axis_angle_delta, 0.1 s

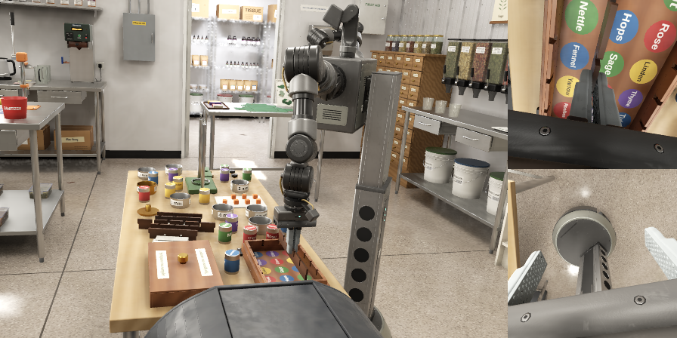R 319 -380 383, 0 0 -100, -48 -88 0, 110. L -11 727 73, 0 0 -100, 81 59 0, 4. Base. Camera -357 1881 625, 37 -89 -26, -92 -40 6

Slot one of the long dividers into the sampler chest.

right position: 0.0 0.0 0.0
left position: 0.1 0.0 -0.5; gripper: 0.0
base: 0.0 0.0 0.0
